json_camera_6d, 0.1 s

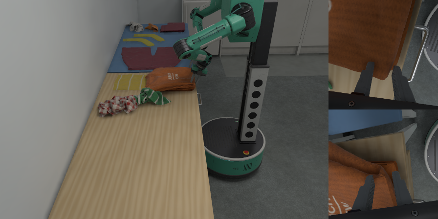R 225 -343 2332, -32 77 54, 95 28 16, 30. L 221 -208 2134, -32 78 54, 95 27 17, 30. Base. Camera 1896, -3 -82 -57
{"right": {"position": [0.225, -0.343, 2.332], "rotation": [0.033, -0.565, 0.824, 0.946, 0.283, 0.157], "gripper": 0.030}, "left": {"position": [0.221, -0.208, 2.134], "rotation": [0.019, -0.570, 0.822, 0.947, 0.273, 0.168], "gripper": 0.030}, "base": [0.000, 0.000, 0.000]}

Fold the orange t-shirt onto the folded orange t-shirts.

{"right": {"position": [0.238, -0.343, 2.329], "rotation": [0.033, -0.567, 0.823, 0.967, 0.227, 0.118], "gripper": 0.036}, "left": {"position": [0.234, -0.210, 2.134], "rotation": [0.018, -0.571, 0.821, 0.968, 0.217, 0.129], "gripper": 0.035}, "base": [0.000, 0.000, 0.000]}
